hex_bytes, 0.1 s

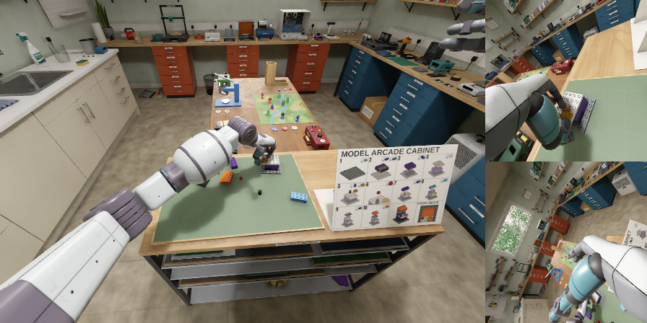R 382 53 409, -74 12 66, 65 38 66, 119, tips 21 -14 152, 30 130 154, 6 130 155. L 101 604 653, 4 100 4, -70 6 -72, 13, tips 24 -35 133, 26 -80 135, 9 -56 79. Camera 671, 0 69 73, 100 0 0

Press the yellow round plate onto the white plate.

8008008018008008000008008008008008008008008008007FF8018008078017FFFFF800800800800800800800800800
